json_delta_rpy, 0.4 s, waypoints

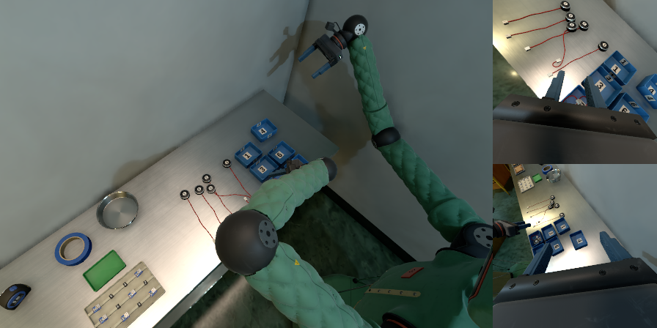R 911 -264 326, 18 79 -59, 98 -22 1, 90. L 685 79 112, 56 50 -66, 69 -73 3, 39. Camera 414 497 1041, 36 -36 -86, -62 -78 6

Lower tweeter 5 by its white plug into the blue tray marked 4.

{"right": {"position": {"x": 0.2, "y": 0.3, "z": -0.3}}, "left": {"position": {"x": 4.5, "y": 50.0, "z": -3.3}, "rotation": {"roll": 1.5, "pitch": -2.1, "yaw": -21.4}, "grip": 0.28}}
